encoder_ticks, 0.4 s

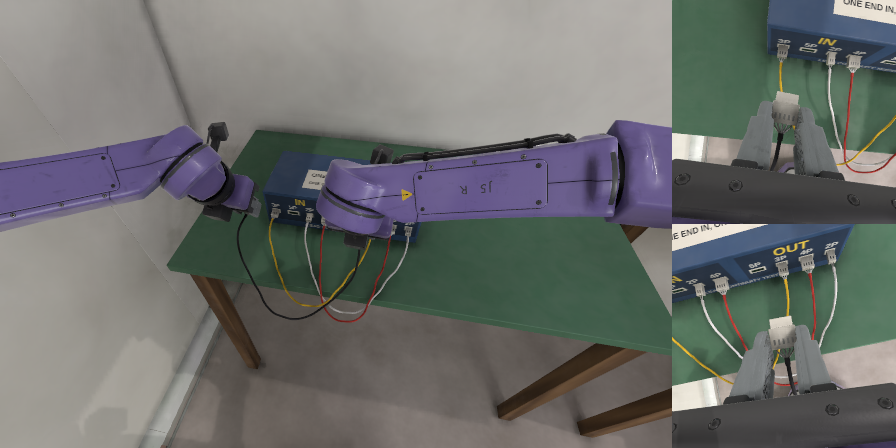R joints 124 17 67 109 61 87 74, 502 -14 189, 51 -9 -86, -16 -99 0, 24. L joints 127 58 59 118 63 73 33, 542 208 187, 50 -8 -86, -16 -99 0, 24. Torso joints 677. Base. Camera 129 6 612, 67 5 -74, 8 -100 0
3464,2246,2811,3285,2741,3038,2890,24,3490,2705,2715,3395,2763,2874,2418,24,677,0,0,2048

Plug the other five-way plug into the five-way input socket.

3309,2170,2744,3140,2654,2921,2915,0,3326,2567,2697,3300,2643,2757,2625,0,677,0,0,2048
